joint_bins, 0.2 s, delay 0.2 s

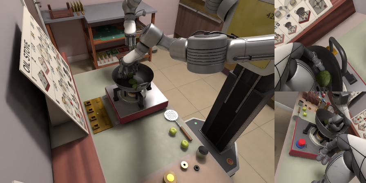R joints 66 110 -90 120 134 -39 -68, 421 -478 202, 0 0 -100, 44 90 -1, 46, tips 14 20 134, 26 82 135, 7 82 135, -11 44 71. L joints 91 -3 -94 87 51 -84 117, 532 -278 169, 0 0 -100, -100 1 0, 36, tips 14 -25 134, 25 -76 136, 7 -77 136, -11 -45 65. Torso joints 793. Base. Camera 799 350 699, -32 -64 -69, -90 44 1

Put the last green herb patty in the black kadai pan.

128 128 128 128 128 128 128 113 128 128 128 128 128 128 128 128 128 128 128 128 128 128 128 128 128 128 128 81 128 131 129 128 126 128 128 127 129 128 128 128 128 128 128 128
